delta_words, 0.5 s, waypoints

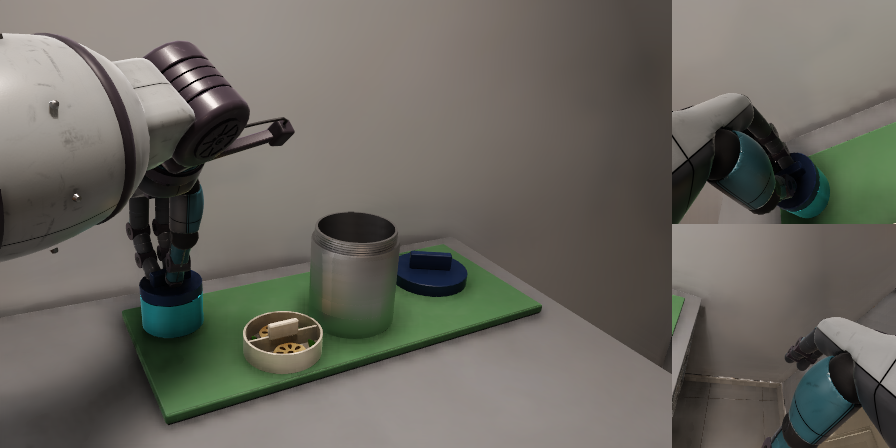R 587 92 575, 0 100 0, -2 0 100, 119, tips 21 -14 152, 30 130 154, 6 130 155. L -181 331 634, -1 100 3, 62 2 -78, 6, tips 22 -46 152, 29 -73 154, 6 -73 154. Base. Camera 423, 2 39 92, 100 -5 0

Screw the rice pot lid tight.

R left 2 down 1 away 4 tipaway 0 L left 3 down 26 near 2 tipnear 1 cw 43 close 6t504470487i500523491m500511495 B500500500
